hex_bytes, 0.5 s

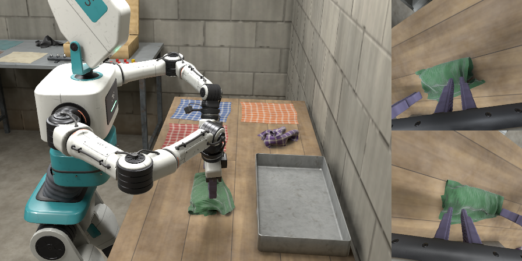R 54 800 1305, 3 95 32, -6 -32 94, 23. L 43 796 1474, -4 95 -32, 25 32 91, 16. Base. Camera 876, 0 41 91, 100 0 0

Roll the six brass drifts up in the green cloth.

7FA7777C087B837409D2F8038967C1778840C04DFE800800800
